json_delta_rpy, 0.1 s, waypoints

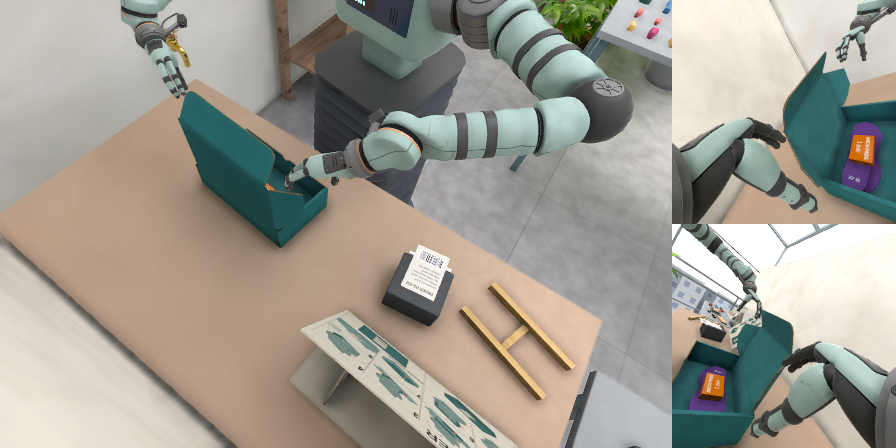R 484 -223 1021, 2 58 -81, 47 71 52, 75, tips 12 -5 104, 18 83 106, 4 83 105. L 471 198 1058, 1 -30 -95, -82 54 -18, 74, tips 13 4 105, 18 -82 105, 4 -83 105. Base. Camera 785 511 1645, -41 -32 -86, -69 72 6

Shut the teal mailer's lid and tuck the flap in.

{"right": {"position": {"x": 17.8, "y": 10.8, "z": 5.0}, "rotation": {"roll": 6.8, "pitch": -0.6, "yaw": -0.5}, "thumb": {"thumb_x": 0.1, "thumb_y": 0.9, "thumb_z": 0.0}, "index": {"index_x": 0.0, "index_y": 0.2, "index_z": 0.0}, "middle": {"middle_x": 0.0, "middle_y": -0.2, "middle_z": 0.0}}, "left": {"position": {"x": 12.0, "y": 2.2, "z": -8.0}, "rotation": {"roll": -10.4, "pitch": -6.0, "yaw": -4.5}, "thumb": {"thumb_x": 0.2, "thumb_y": 0.0, "thumb_z": 0.0}, "index": {"index_x": 0.0, "index_y": -0.6, "index_z": 0.6}, "middle": {"middle_x": 0.0, "middle_y": 0.7, "middle_z": 0.0}}, "base": {"forward": 0.0, "left": 0.1, "turn_left": 0.0}}
